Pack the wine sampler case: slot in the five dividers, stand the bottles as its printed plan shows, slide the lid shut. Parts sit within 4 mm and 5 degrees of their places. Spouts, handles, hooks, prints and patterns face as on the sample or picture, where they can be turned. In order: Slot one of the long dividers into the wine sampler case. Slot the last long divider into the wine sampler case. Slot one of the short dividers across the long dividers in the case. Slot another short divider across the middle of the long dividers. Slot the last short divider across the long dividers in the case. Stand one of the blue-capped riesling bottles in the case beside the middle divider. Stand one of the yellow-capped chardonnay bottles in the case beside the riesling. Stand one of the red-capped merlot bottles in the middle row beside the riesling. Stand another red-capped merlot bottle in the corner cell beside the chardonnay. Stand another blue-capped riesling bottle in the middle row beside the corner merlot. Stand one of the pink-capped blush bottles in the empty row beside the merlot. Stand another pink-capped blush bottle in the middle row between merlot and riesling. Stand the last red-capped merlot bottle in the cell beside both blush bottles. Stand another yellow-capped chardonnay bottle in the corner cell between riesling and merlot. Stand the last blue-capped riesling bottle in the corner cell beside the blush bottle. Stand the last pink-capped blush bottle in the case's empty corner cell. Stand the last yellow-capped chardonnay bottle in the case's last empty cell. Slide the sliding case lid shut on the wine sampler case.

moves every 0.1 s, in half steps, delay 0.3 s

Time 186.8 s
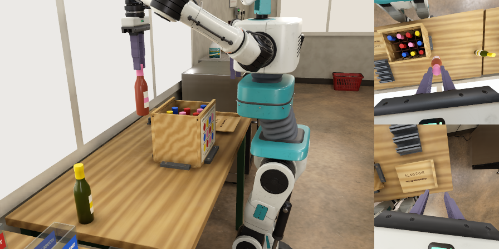C520 R560598698500600500558500581050e632552695 L458555561500600500470500405026e487499495

L552498593e502482575
L551498595e506484580
L552498593e509488582
L552498593e514490583
L551498591e518494583
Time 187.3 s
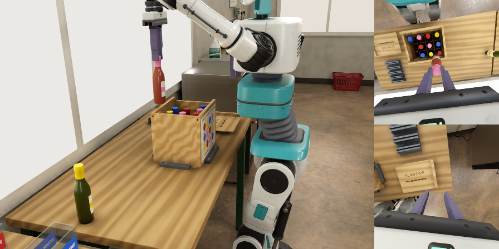C520 R560598698500600500558500581050e632551695 L472554587500600500470500405026e488493516

L541500576e518498571
L533504559e515502553
L519512535e508504530
L508520514
L501518503
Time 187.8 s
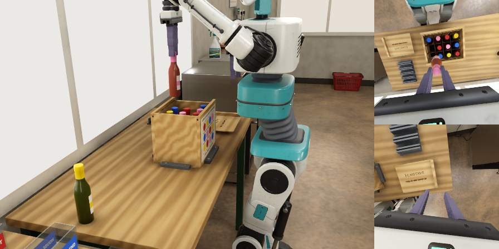C520 R560598699500600500558500581050e632552695 L485554610500600500470500405026e492492537

L500510500
L501504498
hold
L500498500
hold
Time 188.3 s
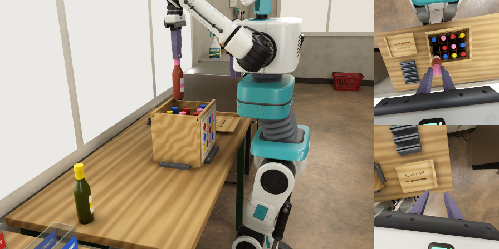C520 R560598698500600500558500581050e632552695 L487559614500600500469500405026e492493539

L500500500
L501510498
L501524498
L501544498
L498556499
L498554499
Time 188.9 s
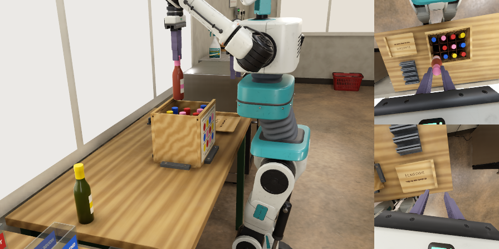C520 R560598698500600500558500581050e632552695 L487561614500600500469500405026e491494538

L500548500e491512504
L503544499e494510503
L500544500e492514505
L500554500e490520506
L500564500e488524509
